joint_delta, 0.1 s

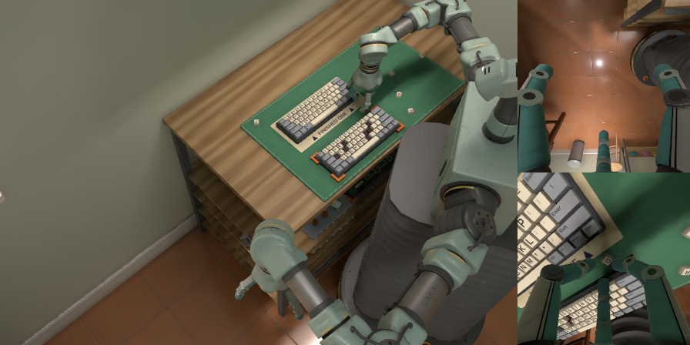R joints 64 71 -74 128 -136 107 28, 359 -339 58, 0 0 -100, -100 10 0, 28, tips 0 -22 147, 19 11 146, -19 11 146. L joints 119 74 -104 107 -123 126 -101, 402 433 245, 0 0 -100, 0 -100 0, 142, tips 0 82 147, 71 -41 147, -71 -41 147. Torso joints 342. Base. Camera 257 825 1386, 21 -50 -84, -94 -34 -4

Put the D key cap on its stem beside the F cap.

R509499496499503503459501t500500500i500500500m500500500 B500500500
